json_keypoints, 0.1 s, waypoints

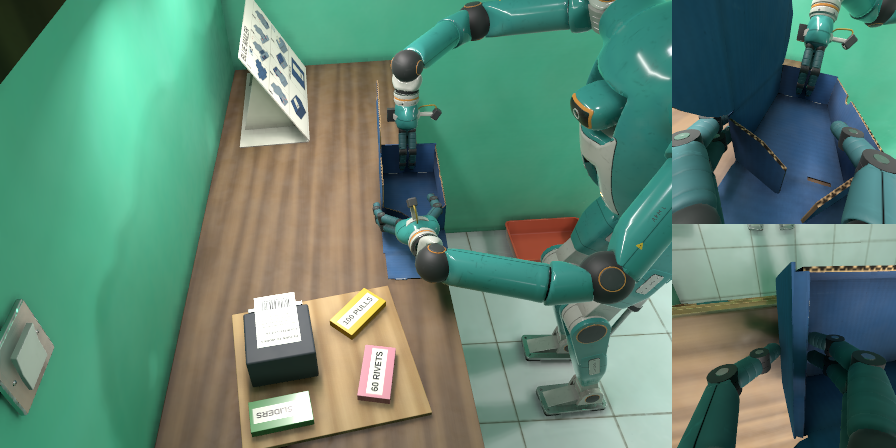R 537 -112 35, 1 18 -98, 4 98 18, 29, tips 0 -12 145, 12 34 147, -12 33 147. L 564 95 60, 12 -97 -21, -98 -15 11, 105, tips 0 62 146, 12 -60 147, -12 -60 147. Base. Camera 694 1060 907, 2 -73 -68, -100 3 -6
{"right": {"points": [536.2, -133.5, 153.2, 536.4, -135.7, 30.8, 538.2, -88.0, 39.6], "thumb": [0.0, -12.1, 145.4], "index": [11.5, 33.6, 146.8], "middle": [-11.5, 33.4, 146.8]}, "left": {"points": [549.4, 211.5, 85.5, 502.7, 86.1, 66.6, 625.3, 104.4, 53.2], "thumb": [0.0, 61.8, 145.7], "index": [11.5, -60.2, 146.6], "middle": [-11.5, -59.7, 147.4]}, "base": [0.0, 0.0, 0.000]}

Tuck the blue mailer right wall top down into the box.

{"right": {"points": [536.8, -133.9, 152.6, 537.5, -121.9, 32.8, 538.3, -101.6, 36.6], "thumb": [0.0, 12.0, 130.6], "index": [11.5, 9.5, 140.6], "middle": [-11.5, 9.2, 140.8]}, "left": {"points": [548.2, 212.2, 77.0, 503.7, 86.8, 57.6, 623.2, 104.7, 46.8], "thumb": [0.0, 60.2, 146.3], "index": [11.5, -59.9, 146.7], "middle": [-11.5, -55.1, 148.3]}, "base": [-0.2, 0.2, -0.001]}
